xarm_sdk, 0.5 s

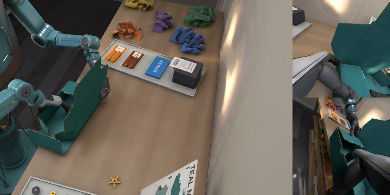R 398 -48 880, -3 -4 -100, 69 73 -5, 96, tips 16 -8 123, 21 106 124, 3 102 125. L 505 97 927, -11 -88 -47, -93 -8 35, 90, tips 17 7 124, 21 -97 126, 4 -98 125. Base. Camera 960 -745 1883, -17 67 -72, 95 31 7
right.set_servo_cartesian([398.1, -48.4, 880.0, -177.1, 0.3, 136.6])
right.set_gripper_position(850)
right.move_thumb(15.7, -7.8, 122.8)
right.move_index(21.5, 106.2, 124.0)
right.move_middle(3.3, 102.2, 125.2)
left.set_servo_cartesian([505.3, 97.3, 927.2, 143.0, -54.0, -53.9])
left.set_gripper_position(795)
left.move_thumb(17.0, 7.2, 124.2)
left.move_index(21.0, -97.0, 125.6)
left.move_middle(4.2, -98.3, 125.0)
base.move(0.0, 0.0, 0.0)

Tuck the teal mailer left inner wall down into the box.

right.set_servo_cartesian([396.4, -50.4, 873.4, -175.1, 0.0, 136.6])
right.set_gripper_position(847)
right.move_thumb(15.0, -7.3, 123.0)
right.move_middle(5.0, 110.2, 125.8)
left.set_servo_cartesian([500.2, 91.4, 915.6, 156.2, -51.1, -64.7])
left.set_gripper_position(770)
left.move_thumb(14.7, 4.7, 124.6)
left.move_index(20.9, -96.5, 125.1)
left.move_middle(4.0, -98.0, 125.2)
base.move(0.1, 0.2, 0.0)
